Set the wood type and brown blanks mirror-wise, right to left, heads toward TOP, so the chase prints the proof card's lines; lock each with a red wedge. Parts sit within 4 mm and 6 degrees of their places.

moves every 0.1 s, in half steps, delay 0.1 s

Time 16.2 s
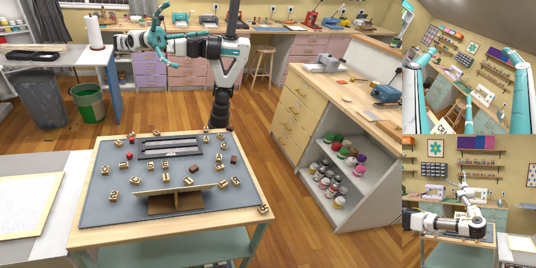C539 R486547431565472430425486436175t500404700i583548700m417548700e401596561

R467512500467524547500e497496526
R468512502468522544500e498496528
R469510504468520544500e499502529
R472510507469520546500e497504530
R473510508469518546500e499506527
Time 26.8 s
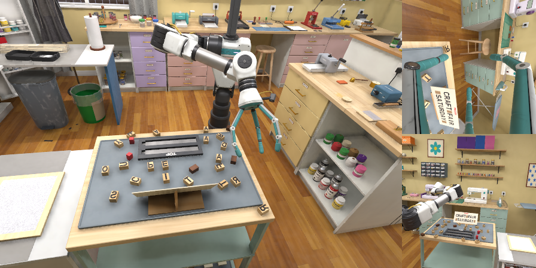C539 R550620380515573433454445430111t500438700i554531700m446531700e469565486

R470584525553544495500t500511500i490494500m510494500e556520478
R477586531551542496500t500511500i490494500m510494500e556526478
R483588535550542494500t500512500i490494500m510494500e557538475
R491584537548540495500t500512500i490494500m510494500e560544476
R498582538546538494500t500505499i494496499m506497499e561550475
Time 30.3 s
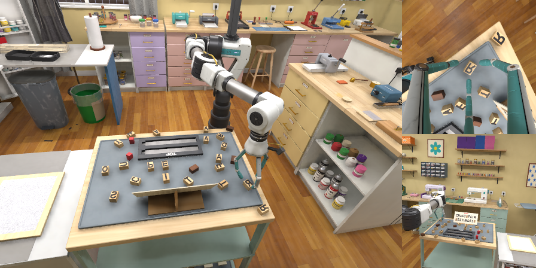C539 R557665390506599491417500444060t500464699i531518699m468518700e508589478

hold
hold
hold
R500498504
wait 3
R503516505500506500500t500502501i498499501m503499500
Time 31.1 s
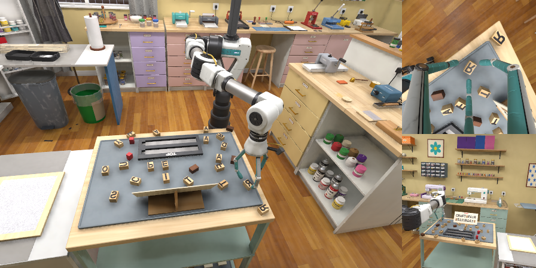C539 R557665390506599491417500444060t500464699i531518699m468518700e508589477

R503532507500510500500t500504501i496498501m505497500
R503536507500510500500t500505500e510518498
R502522504t500506500i495497500m505497500
Rt500506500i495497500m505497500
R502500504t500505500i495497500m505497500
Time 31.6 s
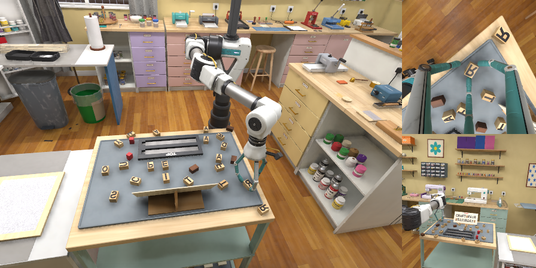C539 R557670390506599491415500448045t500471700i525515700m475514700e507591477

Rt500506500i495497500m505497500
Rt500506500i499499500m501500500
Rt500506500
Rt500506499
Rt500506499i499500499
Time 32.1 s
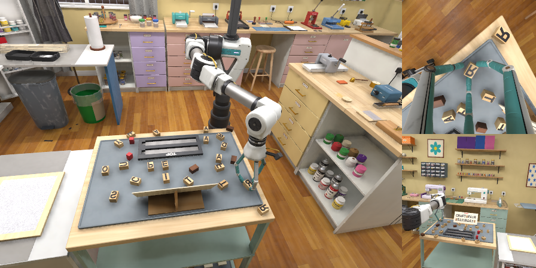C539 R557670390506599491415500448037t500481700i524514700m477513700e507591477

Rt500505500
Rt500504500
Rt500504501
Rt500505500
Rt500505500
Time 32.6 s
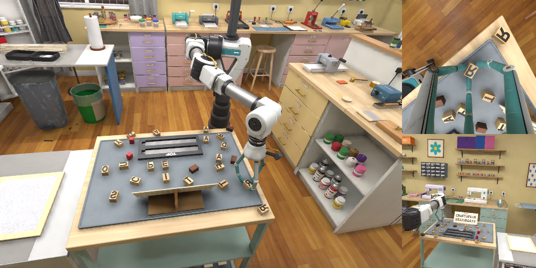C539 R557670390506599491415500448032t500488700i524514700m476513700e507591477

Rt500506500
Rt500503499i495497499m507496498
Ri493496498m508495497
Rt500502499i491495498m510495498
Rt500503499i492497498m508497498
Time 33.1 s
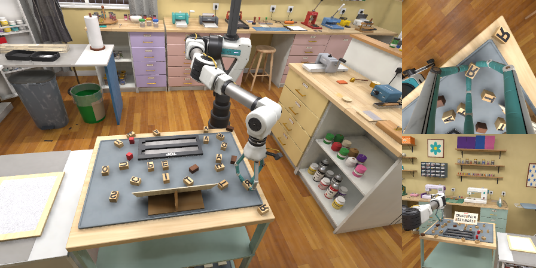C539 R557670390506599491415500448027t500491699i523512699m478511699e507591477

Ri492498499m508498499
hold
R500494504m509498498
R497476508t500503499i491498498
R493454512500496500500
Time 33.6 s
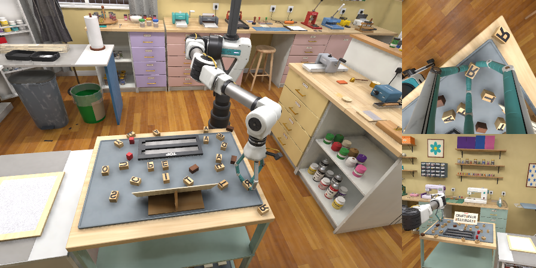C539 R557670390506599491415500448027t500492699i523512700m478512700e507590477

R475436527498474501500
R454436544498450501500
R434452558497424499500e368460512
R426472564498410496500t500503499i490498498m510497498e368478516
R426486564498402496500e379494520
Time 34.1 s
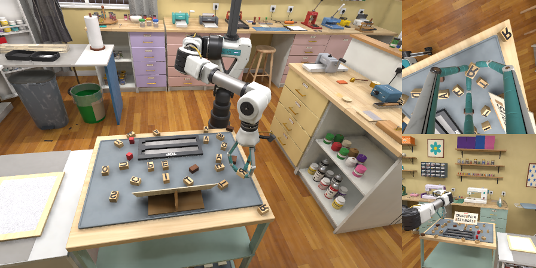C539 R547659399509599492442499419027t500492699i523513700m478512700e484581479

R430494562498398496500m510498498e395508521
R434496558498396496500e411512522
R438498556500396496500m511498497
R441498552500396496500
R443500552503394496500
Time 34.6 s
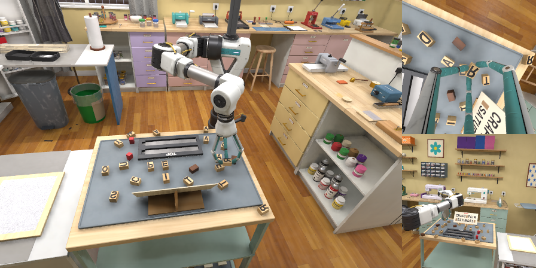C539 R532658412516599500517498401027t500493699i523513700m478513700e462583484

R441498552503394496500e457516516
R441498552503394496500t500502500e463512515
R441498552503396496500e467514514
R440498555503396496500i490497497e468514513
R437498559505396497500t500502499e467514515
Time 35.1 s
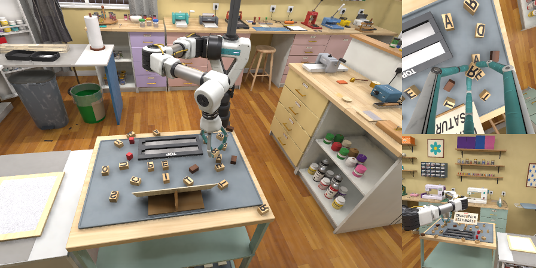C539 R518658424513598514583497444027t500493699i523513700m478513700e452586488

R434498562505398497500e463508520
R433500563504406498500e457508525
R433504563504418498500e452508529
R442514554504440500500
R456522543503462501500
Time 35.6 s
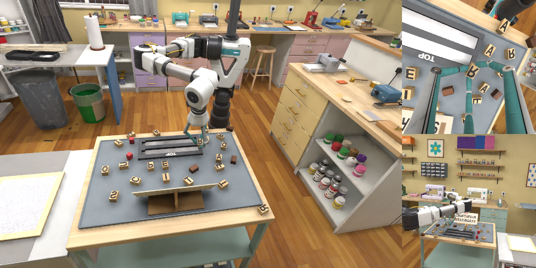C539 R502659438502598522600496508027t500493699i523513699m478513700e442588494

R477518526
hold
R500500504501498502500
hold
hold
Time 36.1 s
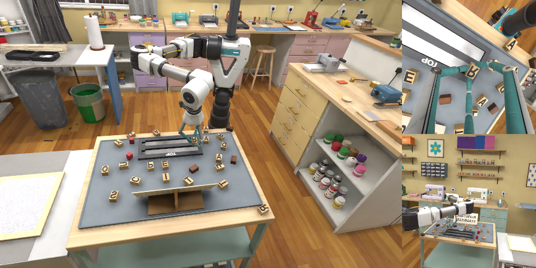C539 R498662441500597523599496517027t500493699i523513699m478513700e440589495

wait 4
R503498501
R504498498
hold
Rt500501500
hold
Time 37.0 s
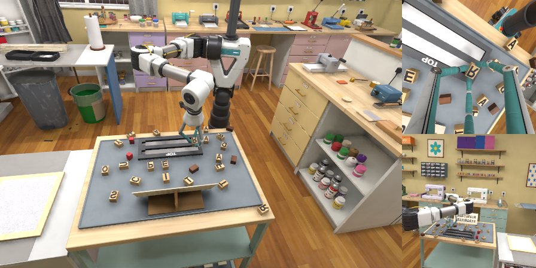C539 R498662440500597523599496517027t500493699i523513699m478513700e440589495

hold
R505510497498500501500
R507522492494498501500t500502499
R507526492
R507522497i490498498
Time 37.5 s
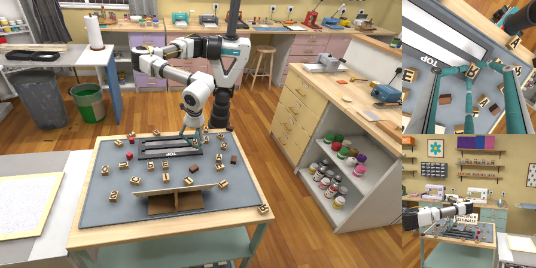C539 R499665439499598521598497517027t500492699i523513699m478513700e440591495

R508512498
R508506498
R510504502491500500500
R508504507483500497500
R506504513480500496500
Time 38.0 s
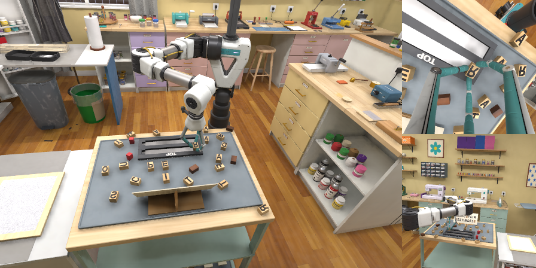C539 R500668439500599516598498518027t500492699i523513700m479512699e439592495

R505502511483500497500t500501500i492498498m508498498
R503502507490500498500
hold
R504500503
Rt500502499i491498498
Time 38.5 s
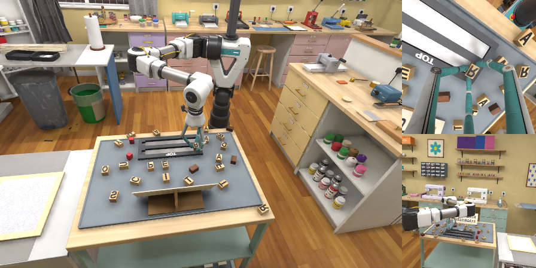C539 R501668439501600508598497518027t500492700i523513700m479512699e435593499

Rt500503499i490498498m509498498
Rt500502499i492498498m507499499
Rt500501500i497499500m503500500
R504498503t500499500i501500500m499500500
R504496503t500498500i501501500m499501500
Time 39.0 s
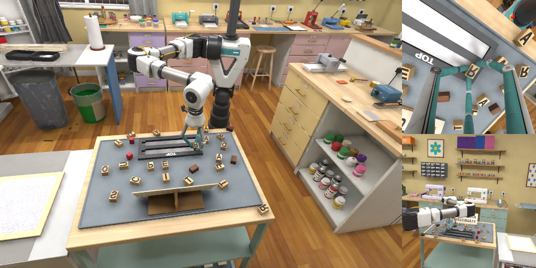C539 R501668439502600508598497518028t500491700i524512700m478512699e435593499

R503494501t500498500i502502500m498502500
R503492501t500497500i502502500m498502500
R501486502t500493500i505503500m495504500e502490499
R501478502t500482500i509505500m491506500
R505470502t500480500i510506500m490506500
